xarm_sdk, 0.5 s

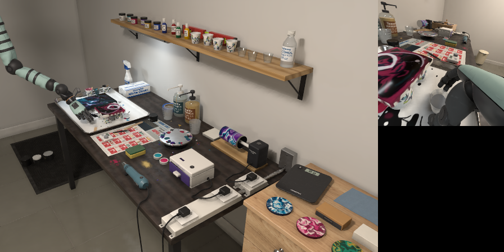R 388 355 36, 0 44 -90, 100 0 0, 60, tips 15 10 124, 24 84 126, 5 84 125, -11 40 66, -27 38 60. Base. Camera 2268 -260 959, -71 53 -46, 60 80 1
arm.set_servo_cartesian([388.2, 354.8, 35.9, 179.8, -25.8, 90.3])
arm.set_gripper_position(528)
arm.move_thumb(15.1, 9.6, 124.3)
arm.move_index(23.9, 84.5, 125.8)
arm.move_middle(5.0, 83.9, 125.2)
arm.move_ring(-11.3, 39.9, 66.1)
arm.move_little(-27.0, 37.6, 59.5)
base.move(0.0, 0.0, 0.0)

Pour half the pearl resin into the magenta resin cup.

arm.set_servo_cartesian([388.1, 354.8, 35.9, 179.8, -25.8, 90.3])
arm.set_gripper_position(402)
arm.move_thumb(15.2, 17.1, 124.3)
arm.move_index(23.6, 76.6, 125.8)
arm.move_middle(5.0, 75.1, 125.3)
arm.move_ring(-11.3, 39.7, 66.4)
arm.move_little(-27.1, 36.9, 59.6)
